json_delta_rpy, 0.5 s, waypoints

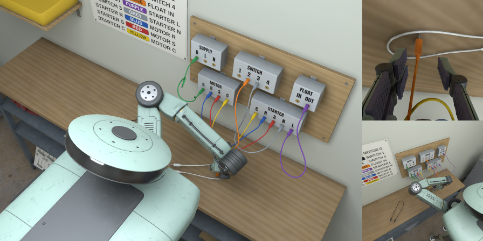R 545 -62 78, 32 36 -88, -53 83 14, 43. Base. Camera -239 -437 1410, 52 37 -77, 56 -83 -1

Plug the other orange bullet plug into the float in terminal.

{"arm": {"position": {"x": -1.0, "y": -20.0, "z": -10.0}, "rotation": {"roll": 17.9, "pitch": -11.1, "yaw": 5.8}}, "base": {"forward": 0.0, "left": 0.3, "turn_left": 0.0}}
